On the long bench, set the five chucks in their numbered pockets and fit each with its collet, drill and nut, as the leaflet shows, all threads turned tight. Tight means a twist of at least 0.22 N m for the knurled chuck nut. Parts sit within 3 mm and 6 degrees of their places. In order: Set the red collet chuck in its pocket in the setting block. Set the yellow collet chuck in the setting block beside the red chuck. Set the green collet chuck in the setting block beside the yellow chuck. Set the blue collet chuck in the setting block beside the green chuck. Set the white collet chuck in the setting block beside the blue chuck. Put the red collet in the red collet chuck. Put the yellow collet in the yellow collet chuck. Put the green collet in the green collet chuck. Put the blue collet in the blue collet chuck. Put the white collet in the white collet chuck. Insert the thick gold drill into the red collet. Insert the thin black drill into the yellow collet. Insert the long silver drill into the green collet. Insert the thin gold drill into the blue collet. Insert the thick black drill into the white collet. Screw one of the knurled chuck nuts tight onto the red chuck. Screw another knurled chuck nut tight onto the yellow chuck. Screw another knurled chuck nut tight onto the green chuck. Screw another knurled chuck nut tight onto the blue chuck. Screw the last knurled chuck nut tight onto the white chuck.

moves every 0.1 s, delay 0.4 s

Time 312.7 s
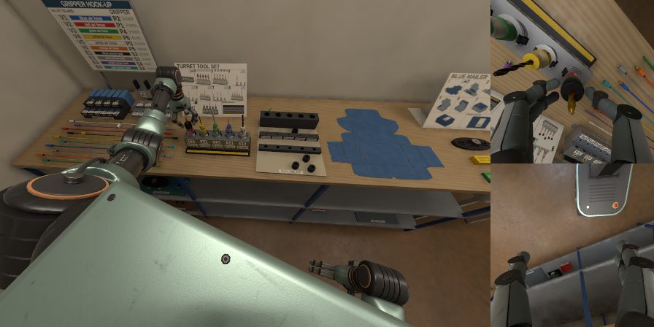C557 R575673245500600501409500542126t500425646i512574647m488574647e551618169 L426643404500600500422500438038t500528645i512473647m488472647e424594325 E524557

L500498499500444500500
L500499499501443500500
L500499499501442500500
L500499499500442500500
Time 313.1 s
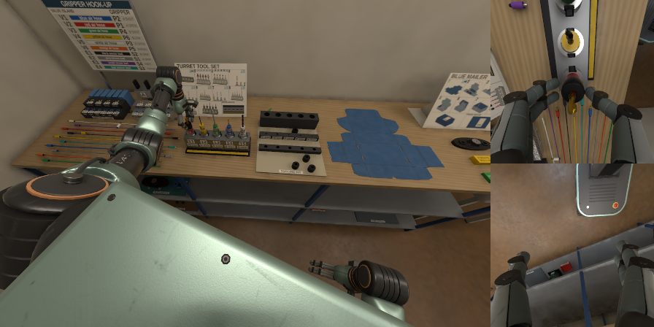C557 R575673245500600501409500542126t500425646i512574647m488574647e551618169 L427643404500600500494500400038t500528645i512473647m488472647e424593325 E524557

L500498499500444500500
L500498499500443500500
L500498499500443500500
L500499498500444500500
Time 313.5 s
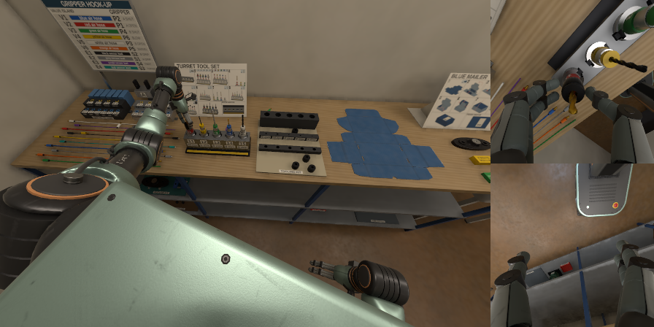C557 R575673245500600501409500542126t500425646i512574647m488574647e551618169 L427643404500600500570500428038t500528645i512473647m488472647e424593325 E524557

L500499498500442500500
L500499498500443500500
L500498499500442500500
L500498498500442500500
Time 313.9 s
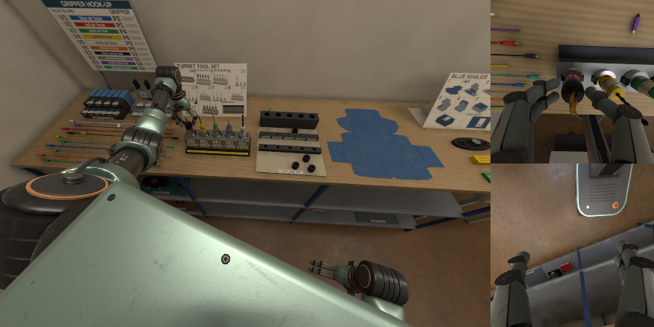C557 R575673245500600501409500542126t500425646i512574647m488574647e551618169 L426643404500600500600500502038t500528645i512473647m488472647e424593325 E524557

L500498498500455500500
L500499498500478500500
hold
L500499499500499500500
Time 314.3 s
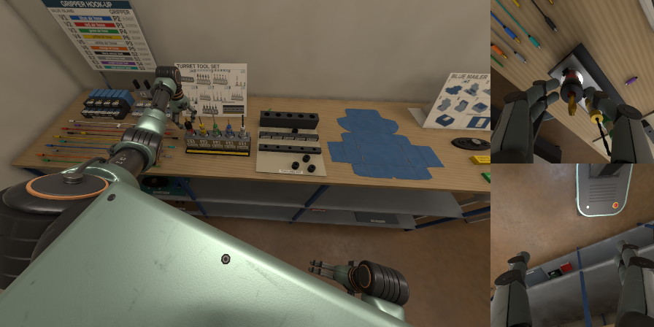C557 R575673245500600501409500542126t500425646i512574647m488574647e551618169 L426643404500600500566500575038t500528645i512473647m488472647e424593325 E524557

hold
hold
Lt500495500i500505500m500506499
hold
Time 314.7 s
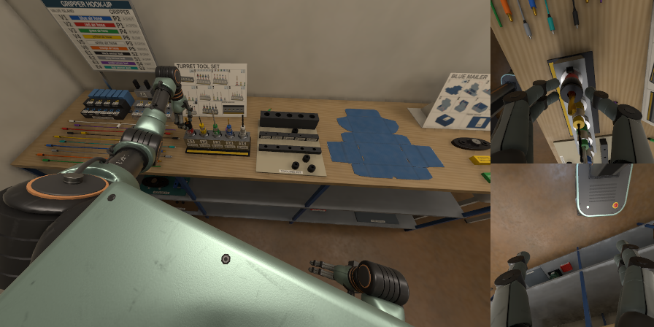C557 R575673245500600501409500542126t500425646i512574647m488574647e551618169 L426643404500600500530500595038t500528645i512473647m488472647e424593325 E524557

Lt500495500i500505500m500506500
Lt500495500i500505500m500500499
Lt500500499i500505500m500499500
Lt500499500i500501500m500502500
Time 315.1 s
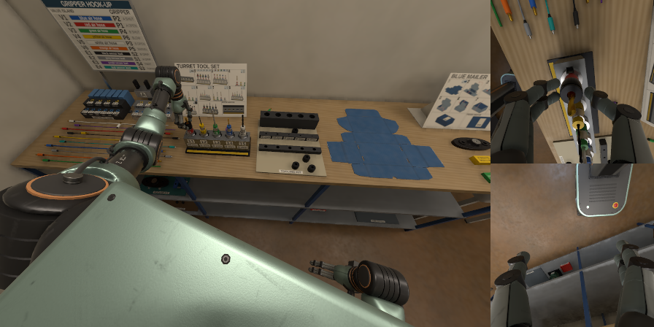C557 R575673245500600501409500542126t500425646i512574647m488574647e551618169 L426643404500600500530500595034t500526645i512475647m488475647e424593325 E524557

Lt500489497i500507498m500510498
Lt500481493i500513495m500515495
L501499498500512500500t500481493i500514495m500515496
L501498498500532500500t500481492i500514495m500515495
L501498498500547500500t500481492i500514495
L501498499501551500500t500479492i500516495m500516495
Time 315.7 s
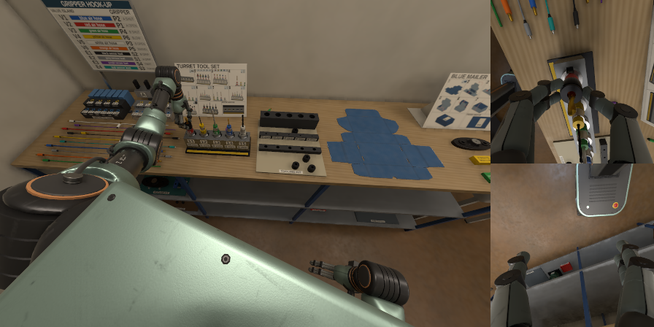C557 R575673245500600501409500542126t500425646i512574647m488574647e551618169 L426643404500600500530500595027t500523646i512479647m488477647e424593325 E524557

L500498498501552500500t500478491i500517494m500518494
L500498498501553500500t500476490i500518493m500519494
L500498498500552500500
L500499499500551500500i500518493m500519493
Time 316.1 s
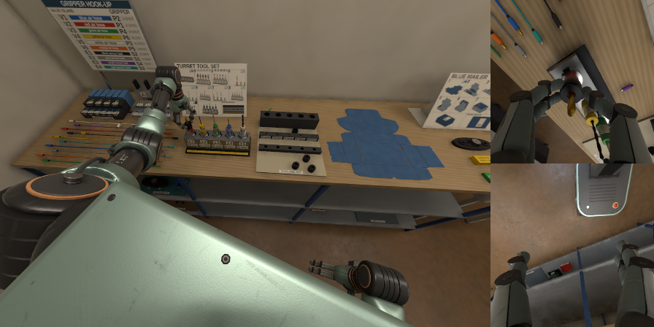C557 R575673245500600501409500542126t500425646i512574647m488574647e551618169 L426643404500600500570500571026t500522645i512480646m488477646e424593325 E524557

L500499499500552500500t500475489i500519493m500520493
L500498498501553500500
L500498498501552500500
L499498499500552500500
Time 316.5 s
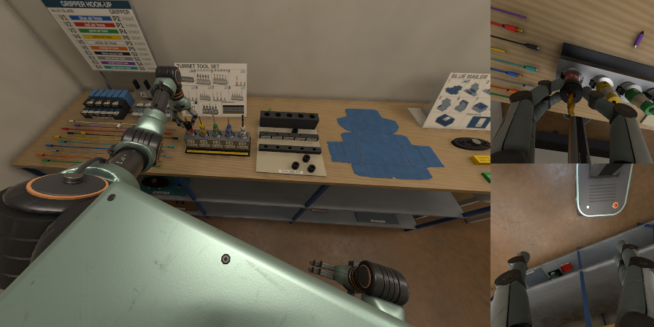C557 R575673245500600501409500542126t500425646i512574647m488574647e551618169 L426643404500600500600500504026t500522645i512480646m488478646e424593325 E524557

L500499499500552500500
L500499499501552500500
L500498499501552500500
L500498499500553500500
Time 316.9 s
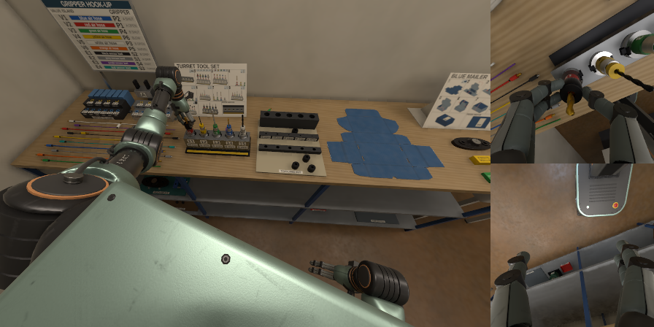C557 R575673245500600501409500542126t500425646i512574647m488574647e551618169 L427643404500600500575500434025t500522645i512480646m488478646e424593325 E524557

L500499499500552500500
L500499499501552500500
L500499499501552500500
L500499499501552500500
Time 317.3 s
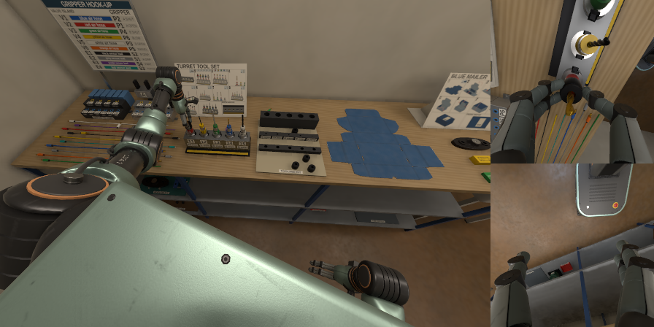C557 R575673245500600501409500542126t500425646i512574647m488574647e551618169 L427643404500600500509500400025t500522645i512480646m488478646e424593325 E524557

L500499500500541500500
L500498500500520500500
hold
hold
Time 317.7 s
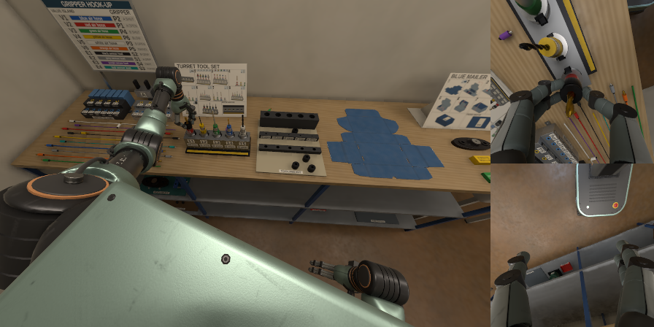C557 R575673246500600501409500542126t500425646i512574647m488574647e551618169 L427643404500600500438500421025t500522645i512480646m488478646e424594325 E524557

hold
hold
hold
hold
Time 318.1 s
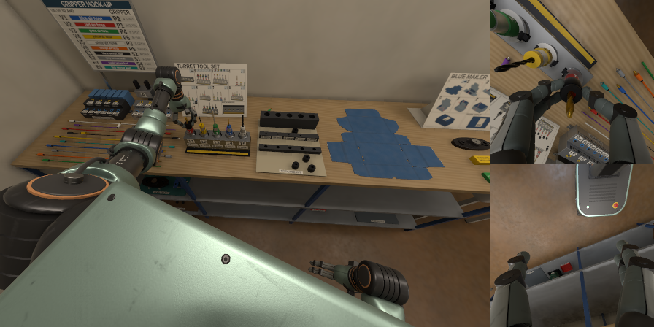C557 R575673245500600501409500542126t500425646i512574647m488574647e551618169 L426643404500600500419500441025t500522645i512480646m488478646e424594325 E524557

L501499499500523500500
L501499499501545500500
L500499499501555500500
L500500499500556500500
L500500500500556500500
L501500500500552500500
L501500500500534500500
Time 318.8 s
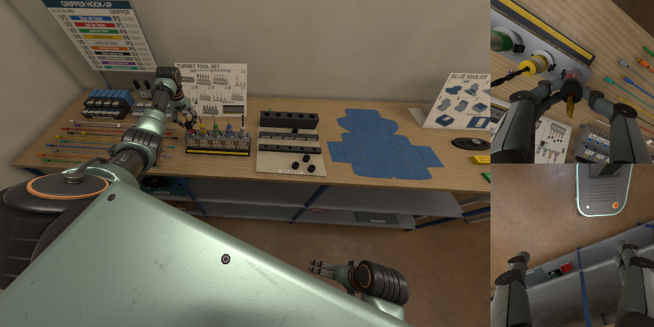C557 R575673245500600501409500542126t500425646i512574647m488574647e551618169 L426643404500600500406500467025t500522645i512480646m488478646e424594325 E524557

hold
hold
L501500499500500500500
hold
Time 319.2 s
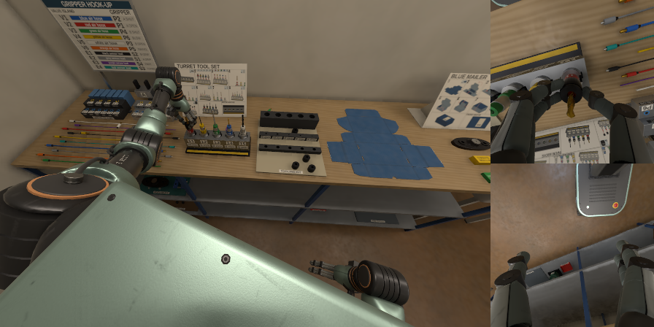C557 R575673246500600501409500542126t500425646i512574647m488574647e551618170 L426643404500600500411500545025t500522645i512480646m488478646e424594325 E524557

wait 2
L501500499501512500500
L501500499501523500500
L501500499500518500500
hold
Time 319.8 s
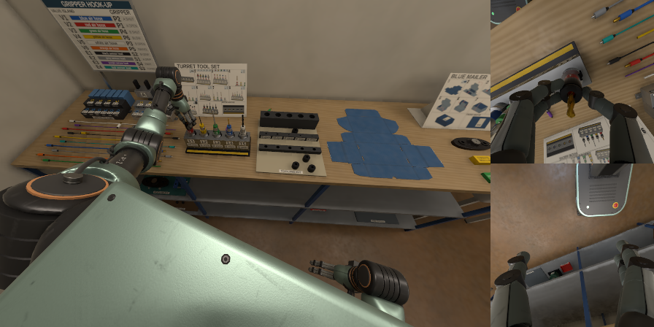C557 R575673246500600501409500542126t500425646i512574647m488574647e551618170 L426643404500600500416500554025t500522645i512480646m488478646e424593325 E524557

hold
hold
hold
hold
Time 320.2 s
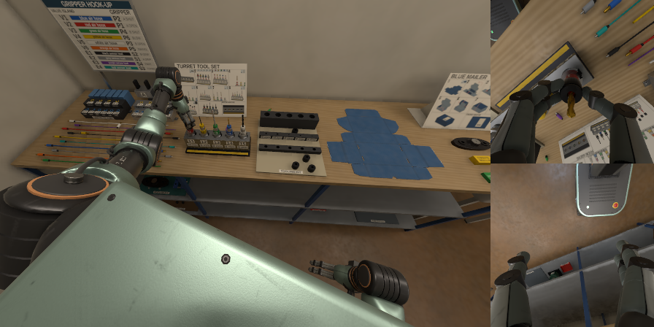C557 R575673246500600501409500542126t500425646i512574647m488574647e551618170 L426643404500600500430500571025t500522645i512480646m488478646e424594325 E524557

hold
L501499499500512500500
L501499499500523500500
L501500499500518500500
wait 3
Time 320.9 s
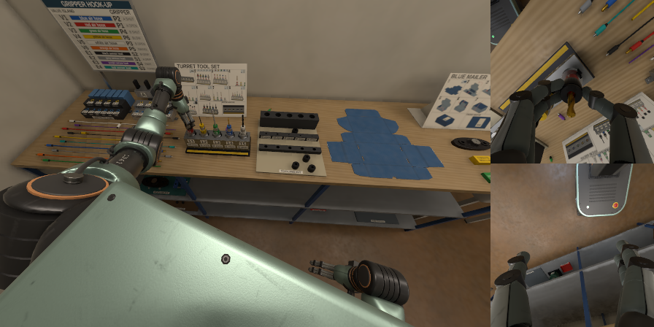C557 R575673246500600501409500542126t500425646i512574647m488574647e551618170 L426643404500600500435500576025t500522645i512480646m488478646e424593325 E524557

hold
hold
hold
L501499499500513500500
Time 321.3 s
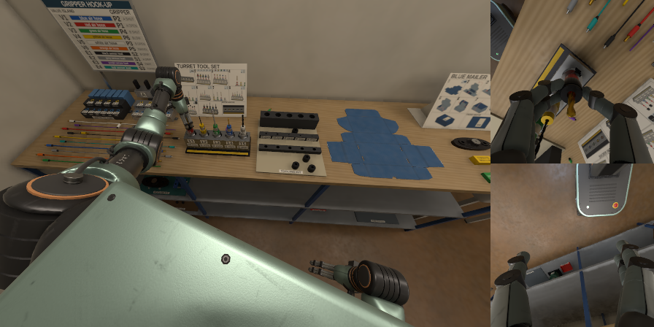C557 R575673245500600501409500542126t500425646i512574647m488574647e551618169 L426644404500600500448500586025t500522645i512480646m488478646e424593325 E524557

L501499499500523500500
L501499499500518500500
hold
hold
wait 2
